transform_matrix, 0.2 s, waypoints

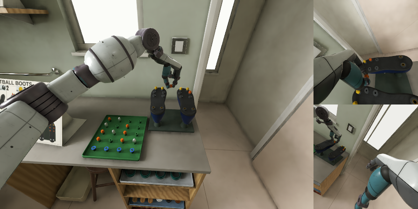R 469 -433 469, 0 -1 -100, 100 0 0, 119, tips 21 -14 152, 30 130 154, 6 130 155. L 841 -40 215, -1 -1 -100, -48 88 -1, 1, tips 21 -43 153, 24 -73 155, 9 -56 79. Base. Head 3 36. Camera 243 5 514, 81 4 -59, 5 -100 0
right matrix: 0.000 1.000 0.001 0.469 1.000 0.000 -0.005 -0.433 -0.005 0.001 -1.000 0.469; gripper: 0.119; thumb: 0.021 -0.014 0.152; index: 0.030 0.130 0.154; middle: 0.006 0.130 0.155
left matrix: -0.880 -0.475 -0.006 0.841 -0.475 0.880 -0.010 -0.040 0.010 -0.006 -1.000 0.215; gripper: 0.001; thumb: 0.021 -0.043 0.153; index: 0.024 -0.073 0.155; middle: 0.009 -0.056 0.079
base: 0.000 0.000 0.000
head: 0.053 0.628

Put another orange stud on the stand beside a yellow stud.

right matrix: -0.001 1.000 0.002 0.469 1.000 0.001 -0.002 -0.433 -0.002 0.002 -1.000 0.469
left matrix: -0.879 -0.477 0.006 0.856 -0.477 0.879 -0.012 -0.082 0.001 -0.014 -1.000 0.206; gripper: 0.000; thumb: 0.025 -0.060 0.148; index: 0.027 -0.056 0.149; middle: 0.009 -0.055 0.080
